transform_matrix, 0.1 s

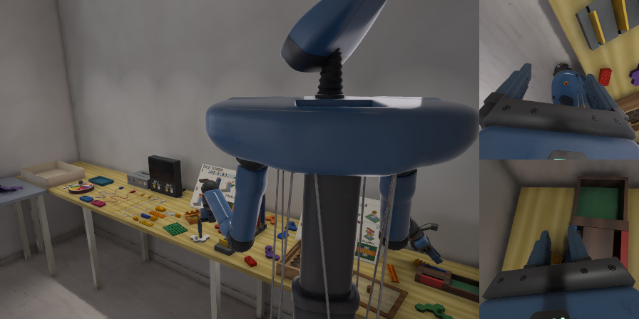R 472 -551 75, -15 -69 -71, -98 20 0, 32. L 418 449 154, 3 1 -100, 37 -93 0, 94. Base. Camera -909 110 881, 95 15 -26, 15 -99 -1
right matrix: -0.142 -0.979 -0.146 0.472 -0.693 0.204 -0.692 -0.551 0.707 0.003 -0.707 0.075; gripper: 0.032
left matrix: 0.930 0.367 0.030 0.418 0.367 -0.930 0.010 0.449 0.032 0.002 -0.999 0.154; gripper: 0.094
base: 0.000 0.000 0.000

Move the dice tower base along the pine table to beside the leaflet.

right matrix: -0.170 -0.969 -0.179 0.458 -0.694 0.246 -0.676 -0.558 0.699 0.010 -0.715 0.087
left matrix: 0.930 0.367 0.031 0.418 0.367 -0.930 0.010 0.448 0.033 0.002 -0.999 0.155
